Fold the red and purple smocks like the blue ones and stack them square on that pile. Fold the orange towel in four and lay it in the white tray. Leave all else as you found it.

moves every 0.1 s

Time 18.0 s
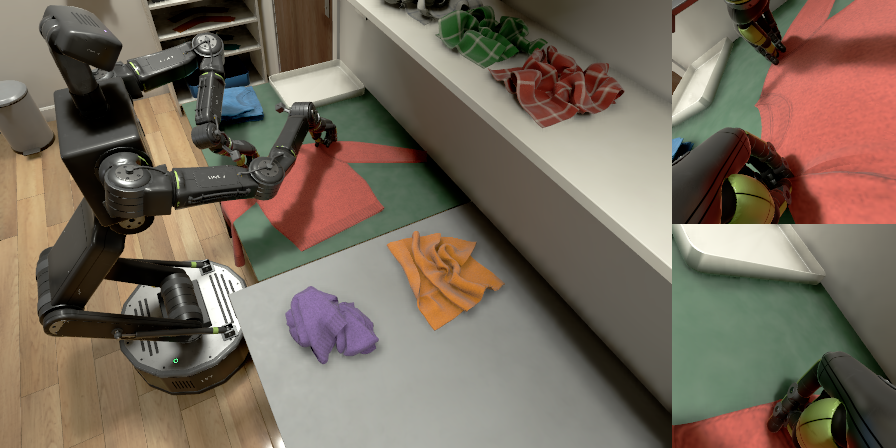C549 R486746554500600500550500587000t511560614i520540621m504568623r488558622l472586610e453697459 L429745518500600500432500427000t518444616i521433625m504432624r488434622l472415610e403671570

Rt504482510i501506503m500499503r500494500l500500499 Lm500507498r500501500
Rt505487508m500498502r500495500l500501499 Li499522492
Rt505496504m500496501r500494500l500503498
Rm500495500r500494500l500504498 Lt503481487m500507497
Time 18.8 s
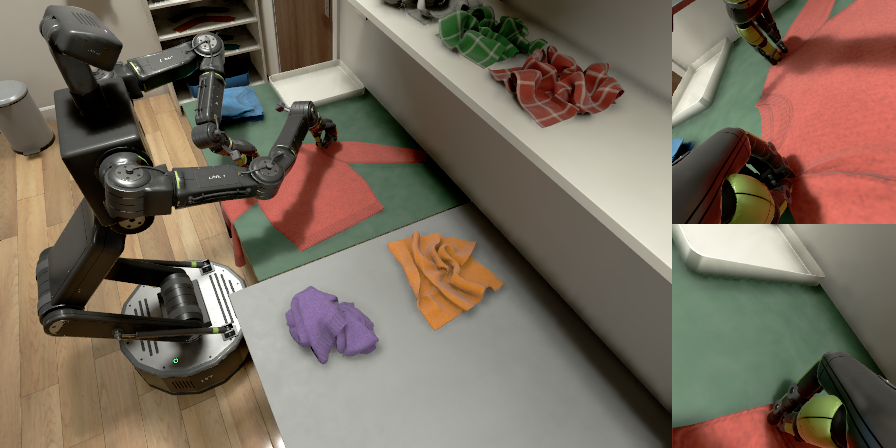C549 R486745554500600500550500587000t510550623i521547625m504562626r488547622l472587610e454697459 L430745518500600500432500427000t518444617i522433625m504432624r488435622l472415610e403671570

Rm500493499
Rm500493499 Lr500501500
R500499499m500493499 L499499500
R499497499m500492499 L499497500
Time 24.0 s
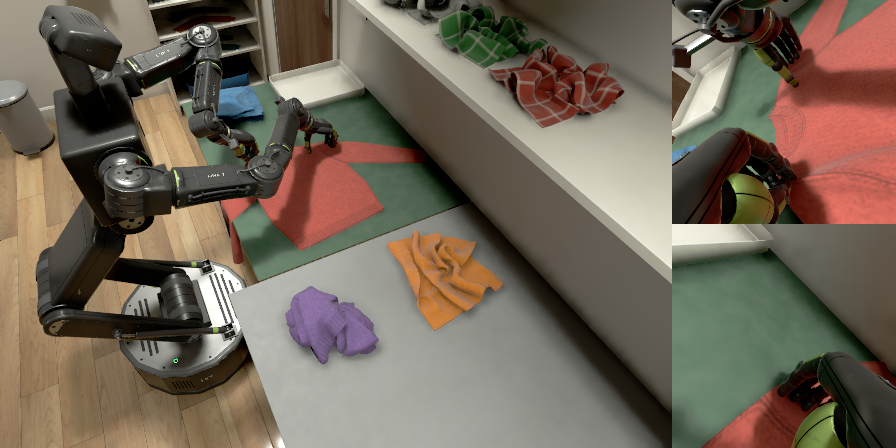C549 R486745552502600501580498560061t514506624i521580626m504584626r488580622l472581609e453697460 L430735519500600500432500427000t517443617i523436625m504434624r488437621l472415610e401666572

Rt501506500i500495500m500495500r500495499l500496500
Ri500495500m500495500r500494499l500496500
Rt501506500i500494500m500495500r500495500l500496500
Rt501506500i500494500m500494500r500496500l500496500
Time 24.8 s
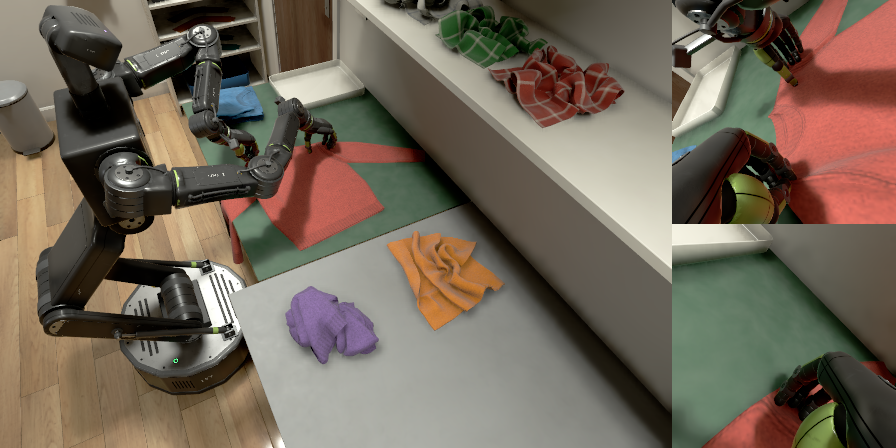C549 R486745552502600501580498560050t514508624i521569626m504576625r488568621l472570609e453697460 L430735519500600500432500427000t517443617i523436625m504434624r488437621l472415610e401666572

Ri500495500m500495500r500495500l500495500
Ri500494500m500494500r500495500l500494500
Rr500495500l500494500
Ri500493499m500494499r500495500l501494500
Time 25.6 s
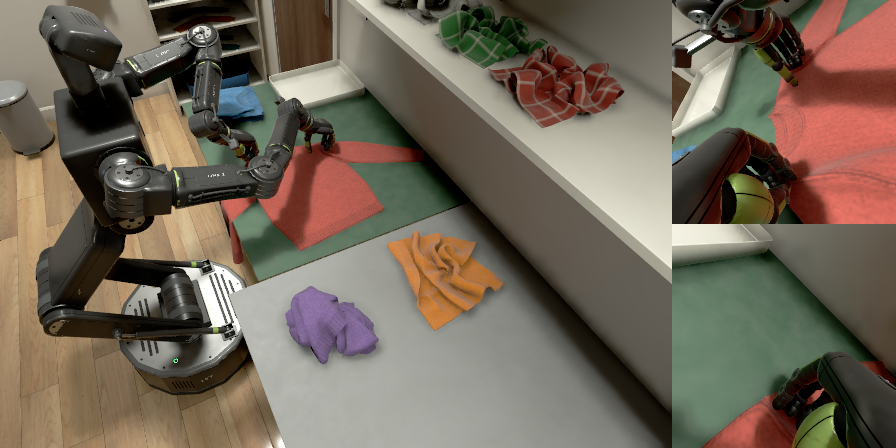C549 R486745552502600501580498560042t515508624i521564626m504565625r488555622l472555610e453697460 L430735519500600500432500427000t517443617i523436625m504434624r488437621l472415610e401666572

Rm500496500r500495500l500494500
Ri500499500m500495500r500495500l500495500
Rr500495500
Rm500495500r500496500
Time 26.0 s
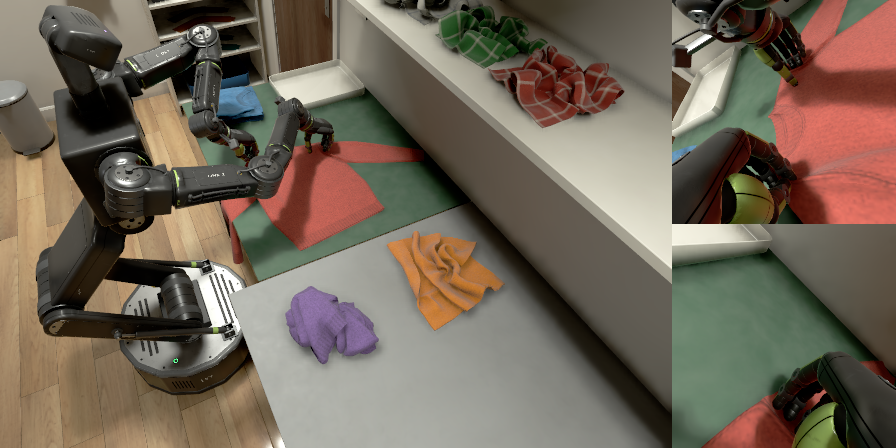C549 R486745552502600501580498560040t515508624i521565626m504561625r488549622l472550610e453697460 L430735519500600500432500427000t517443617i523436625m504434624r488437621l472415610e401666572

Rm500495500
Rm500495500
Rm500494500
Rm500497500
Rt501519499i499494498m500497498r500507500l500507500
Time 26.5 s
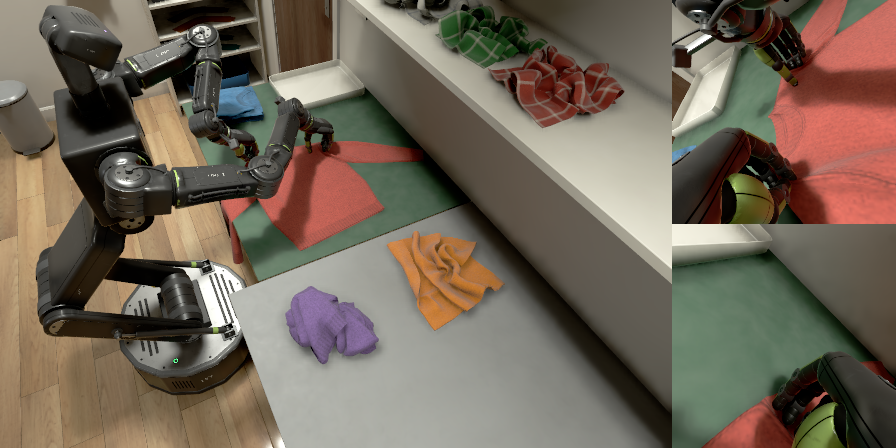C549 R486745552502600501580498560037t515508624i521564625m504557626r488547622l472549610e453697460 L430735519500600500432500427000t517443617i523436625m504434624r488437621l472415610e401666572

Rt502529496i499489497m500495497
Rt503536493i499486495m500493496r500505500l500505500
Rt503530493i500489497m500493498r500499500l501500500
Rt502518495i500492498m501493499r500496500l500496500 L500499500
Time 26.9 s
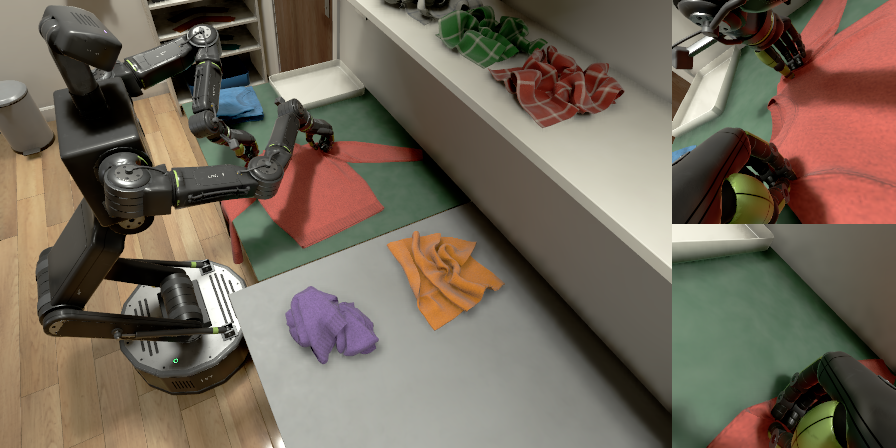C549 R486746552501600501580498560000t516536621i521552622m504550623r488552622l472555610e453697460 L430735519500600500432500427000t516442616i524436625m504434624r488437621l472415610e401666572

Ri500492498m501494499r500496500l500495500
Rt501514496i499491498m501493499r500495500l500495500
Rt501515495i499490497m500492498
Rt501517494i499490497m500492498
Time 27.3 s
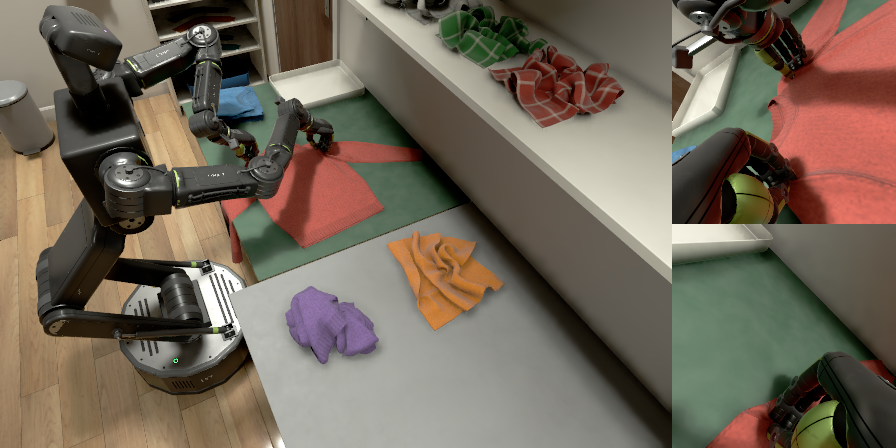C549 R486746552502600501580498560000t516535622i520550624m504548624r488547622l472549610e453697460 L430735519500600500432500427000t516442616i524436625m503434624r488437621l472415610e401666572

Rt501519493i500489496m500492497
Ri500488496
Rt501520493
Rt501521492i498488495
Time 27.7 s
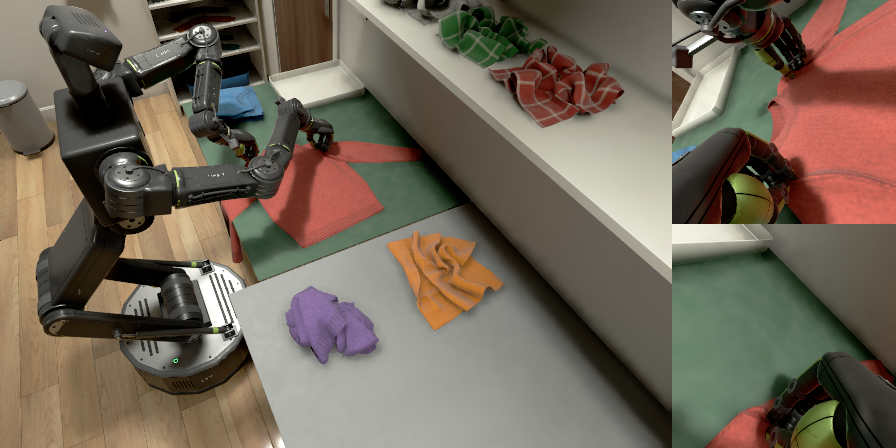C549 R486745552502600501580498560000t517534623i522549625m504546624r488547622l472549610e453697460 L430735519500600500432500427000t516441616i524436625m503434624r488437621l472415610e401666572

Rt501522492i498488495
Ri499487495 Lm501508497
hold
Rt501522491i498487494
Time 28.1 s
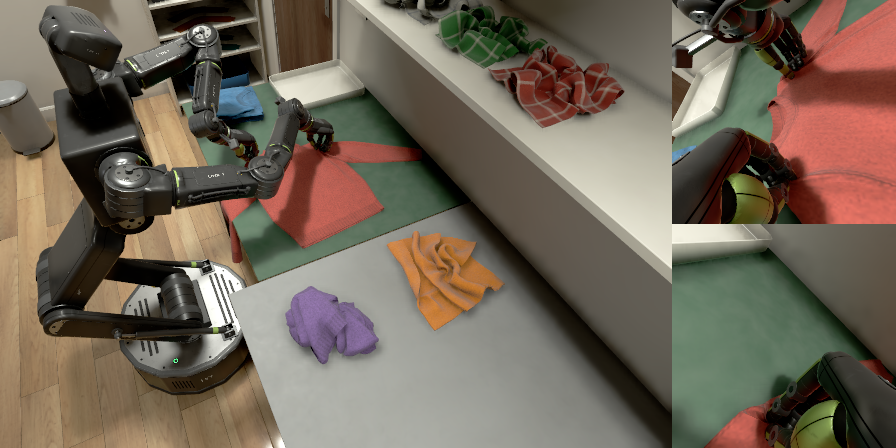C549 R486745552502600501580498560000t518535623i523548625m504545624r488547622l472549610e453697460 L430735519500600500432500427000t516441616i524437625m504434624r488437621l472415610e401666572

R498499500t500523491i496486494e498501500 L499495500i496521491e501493499
R498491500e498493500 L499487500e501485499
R498481500m501495498e499483500 L499479499t505481487e500480500
R498473499e501477500 L499474499e499478500
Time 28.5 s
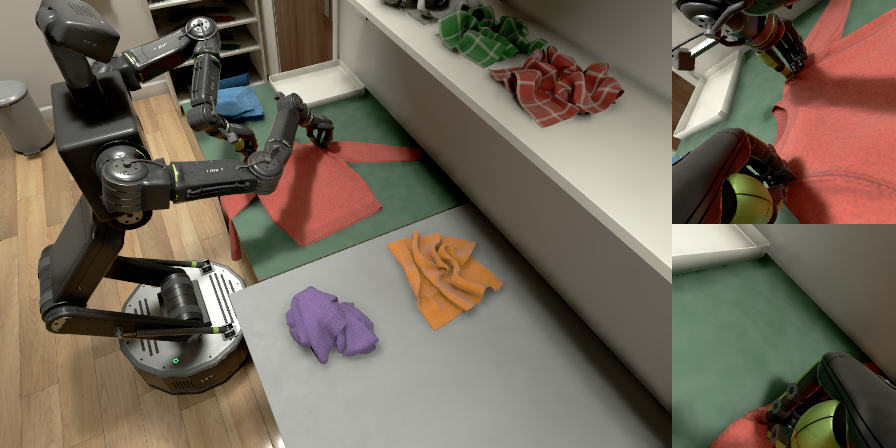C549 R486740552501600501580498560000t517537623i523548625m504545624r488547622l472549610e453693460 L430729519500600500432500427000t514441616i521436625m503433624r488437621l472415610e401660572

R499475499e500479500 L499476499e499479500
R500478499t501522491e500480501 L499478499e500480500
R499480499e499481501 L499480499e500482500
R499482499e499482501 L499483500i499522491e501482500
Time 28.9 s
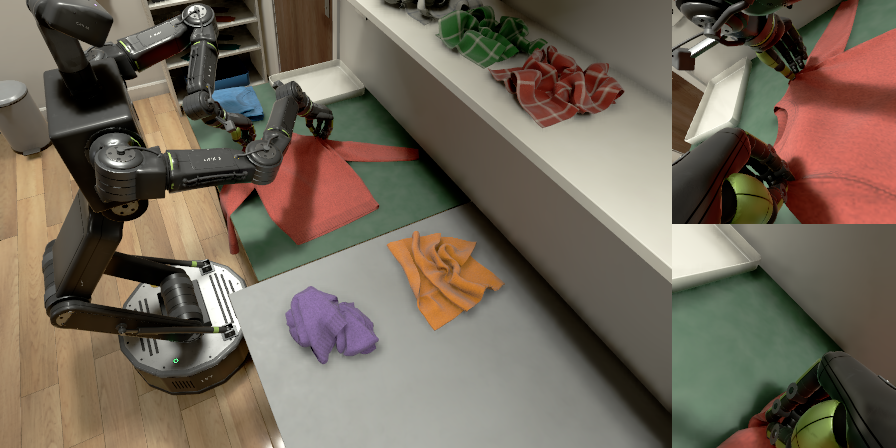C549 R486731552501600501580498560000t517537623i523548625m504545624r488547622l472549610e453684460 L430719519500600500432500427000t514441616i521436625m503433624r488437621l472415610e401651572

R499488500e498486501 L499489500e501487500
L499495499
R499499499
Lr500501500
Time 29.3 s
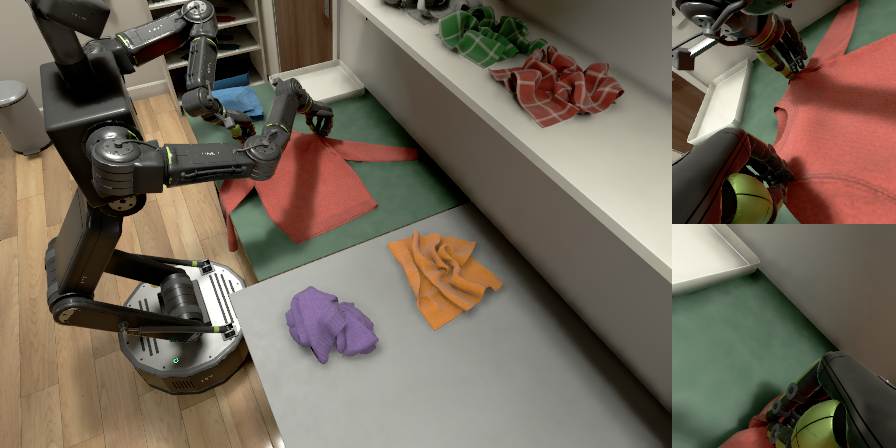C549 R486729552501600501580498560000t517537623i523548625m504545624r488547622l472549610e453681460 L430718519500600500432500427000t513441616i521436625m503433624r488437621l472415610e401647572

hold
hold
hold
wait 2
R500491498 L500495498
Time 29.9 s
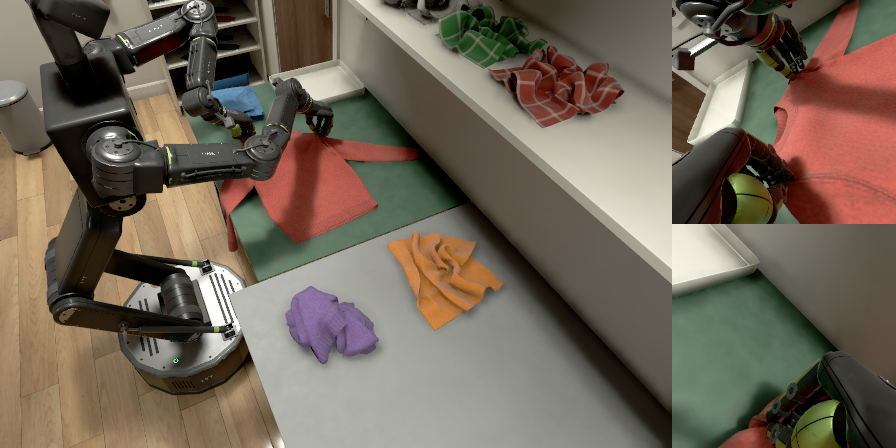C549 R486729552501600501580498560000t517537623i523548625m504545624r488547622l472549610e453681460 L430718519500600500432500427000t513441616i521436625m503433624r488438621l472415610e401647572

R500482497 L501490497
R501472496 L501485495
R503465494500501499500 L502481494501501499500
R504463492 L502479495501502498500e498479497
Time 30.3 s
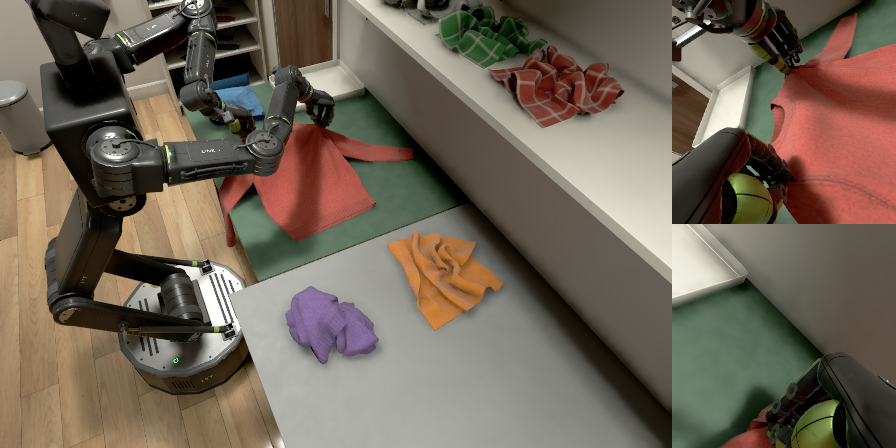C549 R487716550502600501580497559000t517537623i523548625m504545624r488547622l472549610e455675458 L431711517501600501431501428000t513441616i521436625m503433624r488438621l472415610e401644571

R503464491501501499500 L502478496501502498500e496470496
R504465490501501499500 L502478497501503499500e495476497
R505466489501502499500 L502478498501503499500e494484500
R506467488501502498500 L502477499501503498500
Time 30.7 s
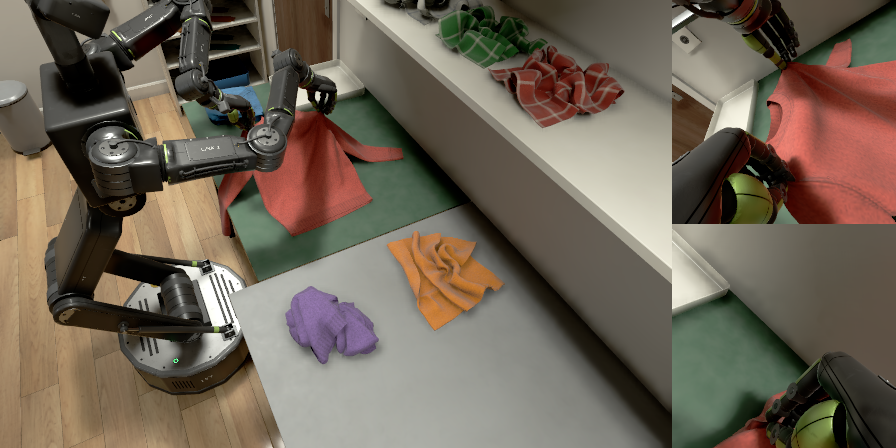C549 R489701545504600502582495557000t517537623i523548625m504545624r488547622l472549610e458669455 L432701516504600502428504431000t513441616i521436625m503433624r488438621l472415610e400634569

R506468487501502498500 L502475500502504498500
R506468485501503498500 L502474501502505498500
R508468482502505498500 L502473502502506498500
R509469479502506498500 L503471503503508497500
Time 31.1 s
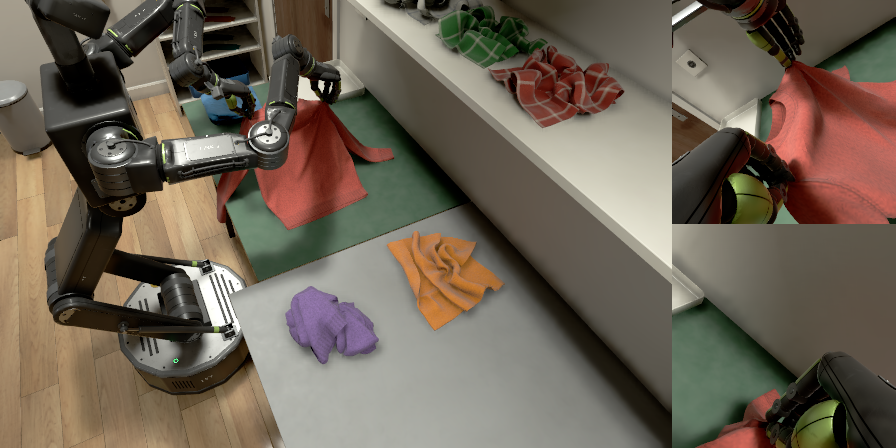C549 R493688539508600505585491552000t517537623i523548625m504545624r488547622l472549610e461662450 L434690517507600505423509437000t514441616i521436625m503433624r488438621l472415610e395627571

R510470476502507498500e505490485 L503471504503509497500
R511470475503508497500e504492485 L504470505503510497500e481486511
R511471475503509496500 L505470506503511497500e480487512
R511472476503509496500 L506471507503511497500
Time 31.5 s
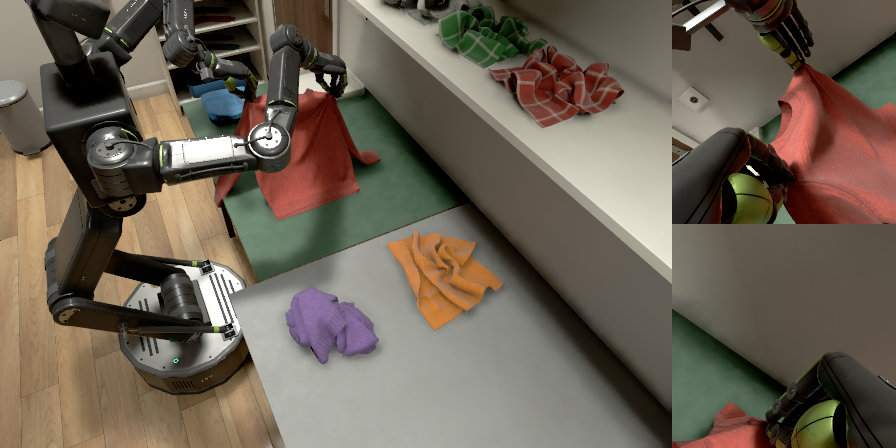C549 R498675528514599508590484541000t516537623i523548625m504545624r488547622l472549610e463658442 L436677520513599508414515451000t513441616i521436625m503433624r488438621l472415610e387621575

R510475477502509497500 L506473507502511497500
R509476480502509497500 L506475508502512497500
R508477483502509497500 L506477509502512497500e484506516
R507479485502508497500 L507479509502511497500
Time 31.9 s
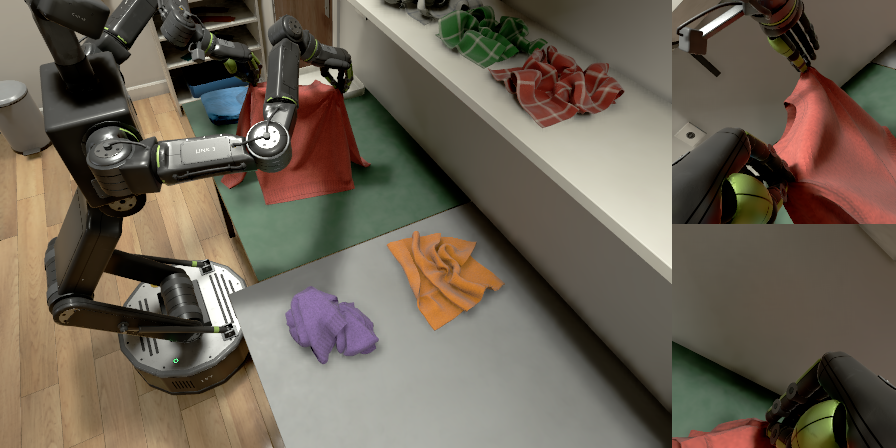C549 R503665520519598509594479528000t516537623i523548625m504545625r488547622l472549610e464653437 L440667524518598509408520468000t514441616i521436625m503433624r488438621l472415610e379621582

R506480487503508497500 L508481510503511498500
R506481488503508498500 L510481512504511498500
R506480488503508498500 L511481514503512498500
R505481488503508497500 L512482516504512498500
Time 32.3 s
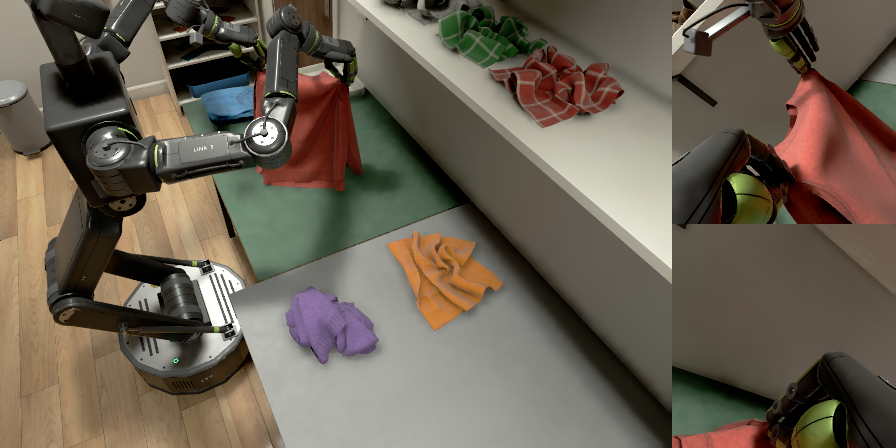C549 R506657514524596511596475515000t516537623i523548625m504545625r488547622l472549610e464649435 L445659530523597511404524486000t513440616i521436625m503433624r488438621l472415610e373623588

R505481488503508497500 L513482517505512498500
R505482489504507498500 L515483517505512498500
R505483490504507498500e499489497 L516484518505513498500
R505484491504508497500e498486495 L517485519505512497500
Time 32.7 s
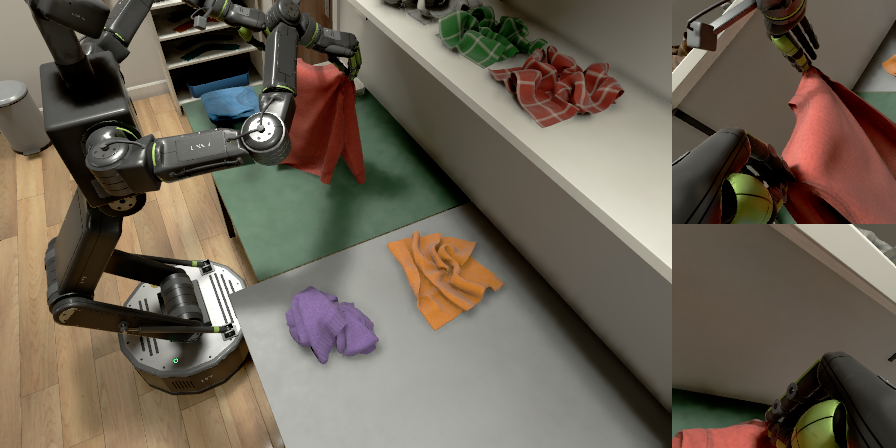C549 R509649510529595514596471502000t516537623i523548625m504545625r488547622l472549610e463645434 L452652538528595514404527506000t513440616i521436625m503433624r488438621l472415610e368626591

R505485491504508497500e499492499 L518486519505511497500
R505487492504507498500e499494499 L518488518505511497500
R505489494504506498500e498491497 L520489518505511497500
R504491495504506497500e498491498 L521491517505510498500
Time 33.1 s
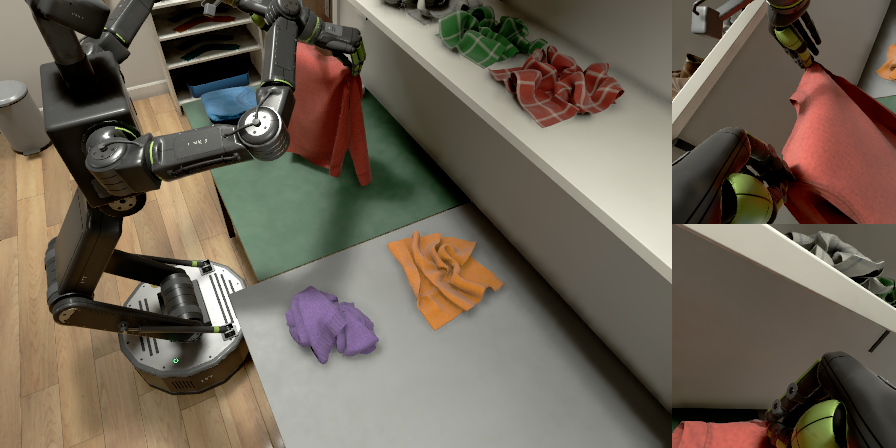C549 R512645508534593516594467490000t516537623i523548625m504545625r488547622l472549610e463641432 L462647547533593516407529524000t513440616i521436625m503433624r488438621l472415610e367629593

R504492496504506497500e499494501 L521491515505509497500
R505493497503506497500e499495503 L522493515505508497500
R506495499503505497500e498494502 L523495515505507498500
R507496500503504498500e498494503 L525496515505506498500
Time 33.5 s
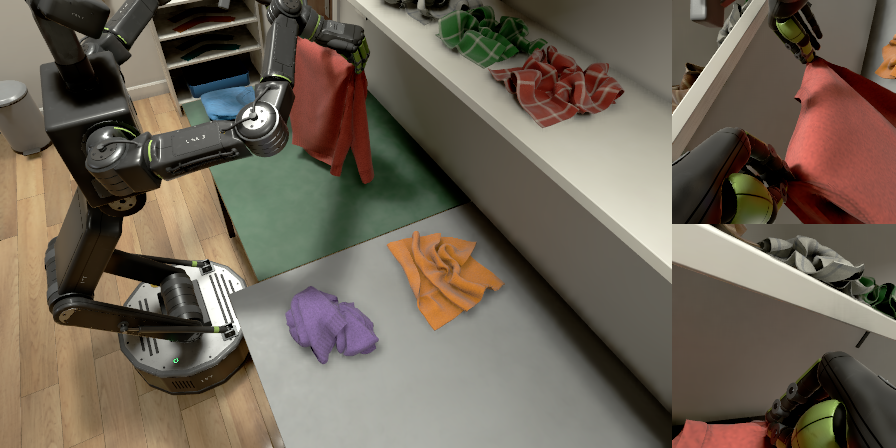C549 R515643507539590518591464481000t516538623i523548625m504545625r488547622l472549610e462638432 L472644554538591518412529537000t513440616i521436625m503433624r488438621l472415610e371631592

R510495501504505498500e498495505 L526496515504506497500
R512495502504505497500 L527496515504506497500
R514497503503504497500 L528497516504506498500
R515497505503504497500 L530497516504505497500
